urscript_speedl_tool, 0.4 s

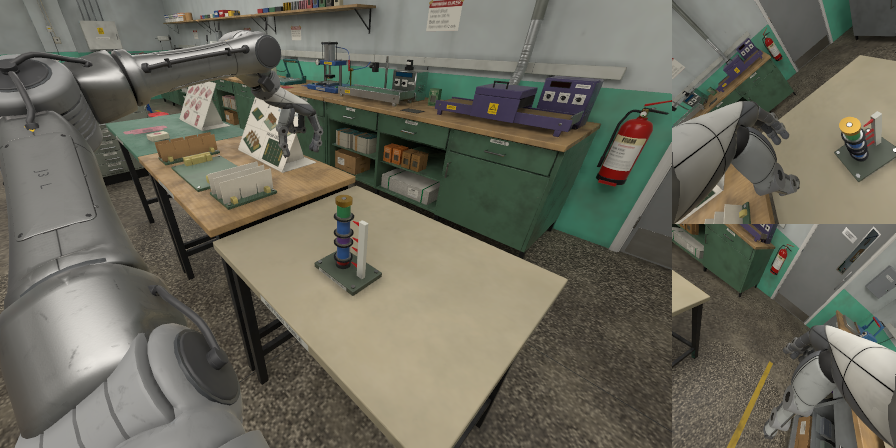R 599 202 21, 0 100 0, 75 0 66, 104, tips 9 -10 133, 25 112 135, 7 113 135, -11 113 131. L -86 234 726, 1 100 0, -79 1 -61, 59, tips 12 -13 134, 26 -89 136, 7 -88 135, -11 -43 71. Base. Head 49 32. Camera 1310, 0 53 85, 100 0 0

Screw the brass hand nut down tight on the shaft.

speedl(in_tool([0.000, 0.000, 0.000, 0.00, 0.00, 0.00]), a=5) # right
rq_move(0) # right
set_thumb([0.000, 0.000, 0.000]) # right
set_index([0.000, 0.000, 0.000]) # right
set_middle([0.000, 0.000, 0.000]) # right
set_ring([0.000, 0.000, 0.000]) # right
speedl(in_tool([-0.012, 0.004, -0.004, 0.00, 0.00, 0.09]), a=5) # left
rq_move(109) # left
set_thumb([0.000, 0.000, 0.000]) # left
set_index([0.000, 0.000, 0.000]) # left
set_middle([0.000, 0.000, 0.000]) # left
set_ring([0.000, 0.000, 0.000]) # left
set_base([0.000, 0.000, 0.000])
set_head([0.00, 0.00])
